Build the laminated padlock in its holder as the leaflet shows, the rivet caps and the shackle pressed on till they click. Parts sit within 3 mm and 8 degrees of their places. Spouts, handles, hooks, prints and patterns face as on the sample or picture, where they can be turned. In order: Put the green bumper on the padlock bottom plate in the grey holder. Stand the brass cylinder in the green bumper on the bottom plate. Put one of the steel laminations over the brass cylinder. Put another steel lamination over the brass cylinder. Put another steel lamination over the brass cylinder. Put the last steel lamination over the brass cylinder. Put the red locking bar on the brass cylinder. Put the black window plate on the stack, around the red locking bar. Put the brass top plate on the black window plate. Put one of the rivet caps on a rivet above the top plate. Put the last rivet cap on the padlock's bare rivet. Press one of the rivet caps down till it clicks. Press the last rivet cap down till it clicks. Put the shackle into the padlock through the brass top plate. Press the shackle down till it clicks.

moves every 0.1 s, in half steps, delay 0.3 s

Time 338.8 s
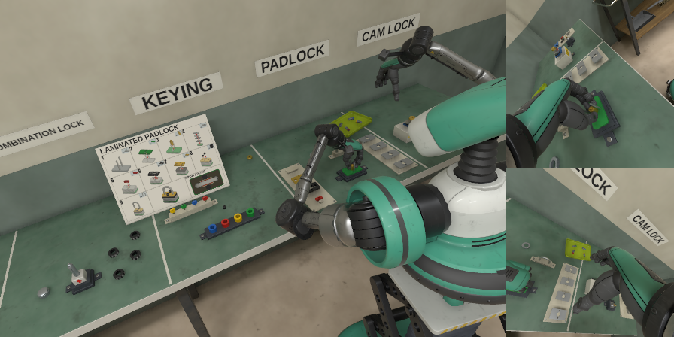C539 R599632507500600500478500598096t515488623i521606624m504606625r487607622l472604602e674628459 L568698488502600503409503459011t515467624i524441626m506440625r490457556l478459551e507679411

Lr500499503l500500502
Lr500500502
Lr500500502l501501502
Ll500500502
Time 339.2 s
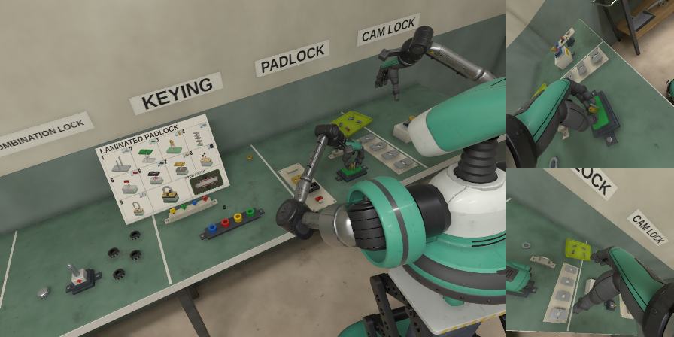C539 R599632507500600500478500598096t515488623i521606624m504606625r487607622l472604602e674628459 L568698488502600503409503459018t515470624i524436626m506436625r490459563l479461556e507679411

Lr500501501l500500502
Lr500501501
Ri501500500r500492501l500499501
Ri502500500m501500500r500462496l502480507
Rm502500500r502437471l505448498
Rm502500500r502447450l507438471
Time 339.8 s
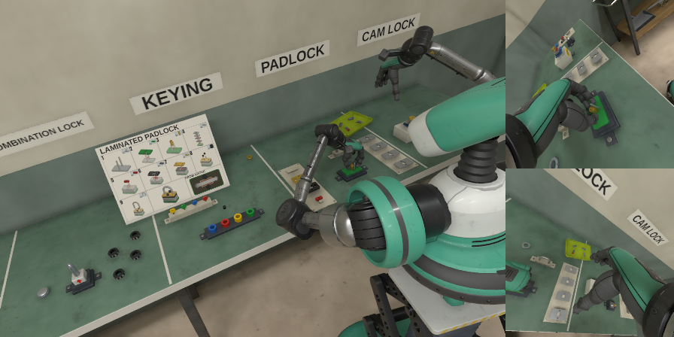C539 R599632507500600500478500598096t515488623i521606624m504606625r487606622l472604602e674628459 L568698488502600503409503459019t515470624i524436626m506436625r490460566l478461559e507679411

Ri501500500r502474452l505459452
Rr501496473l502487464
Rl500500483
Rr500500497
